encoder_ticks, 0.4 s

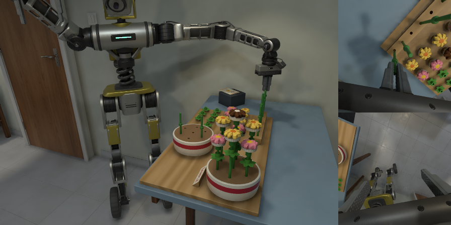R joints -25 141 52 81 -46 108 -148, 401 -268 552, 0 0 -100, 0 -100 0, 110. L joints 102 90 -114 64 -85 79 -32, 315 663 182, 0 0 -100, -10 -99 0, 7. Torso joints 474. Base. Camera 1354 -16 572, -90 16 -40, 19 98 -4
1761,3650,2641,2965,1523,3272,360,110,3206,3072,752,2781,1083,2946,1685,7,474,0,0,2048

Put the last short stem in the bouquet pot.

1761,3650,2641,2964,1523,3272,360,110,3284,3092,889,2881,994,3144,1770,4,474,0,0,2048
